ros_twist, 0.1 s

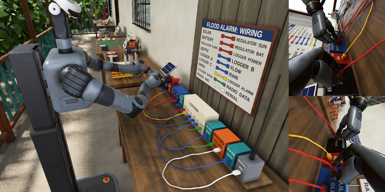R 674 192 913, 67 -7 -74, 31 93 19, 2, tips 17 34 124, 25 60 125, 6 45 64, -14 43 56. L 686 344 913, 68 -4 -74, -15 97 -19, 3, tips 17 -33 124, 25 -59 126, 6 -45 63, -14 -43 56. Base. Camera 119 -926 1499, 28 85 -45, 95 -32 -1

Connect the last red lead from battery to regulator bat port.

right_twist: {linear: {x: 0.003, y: -0.002, z: -0.056}, angular: {x: -0.03, y: 0.03, z: 0.09}}
right_gripper: {position: 0.000}
right_thumb: {thumb_x: 0.000, thumb_y: 0.000, thumb_z: 0.000}
right_index: {index_x: 0.000, index_y: 0.000, index_z: 0.000}
right_middle: {middle_x: 0.000, middle_y: 0.000, middle_z: 0.000}
right_ring: {ring_x: 0.000, ring_y: 0.000, ring_z: 0.000}
left_twist: {linear: {x: 0.005, y: -0.004, z: -0.051}, angular: {x: 0.00, y: 0.00, z: -0.04}}
left_gripper: {position: 0.000}
left_thumb: {thumb_x: 0.000, thumb_y: 0.000, thumb_z: 0.000}
left_index: {index_x: 0.000, index_y: 0.000, index_z: 0.000}
left_middle: {middle_x: 0.000, middle_y: 0.000, middle_z: 0.000}
left_ring: {ring_x: 0.000, ring_y: 0.000, ring_z: 0.000}
cmd_vel: {linear: {x: 0.000, y: 0.000}, angular: {z: 0.00}}
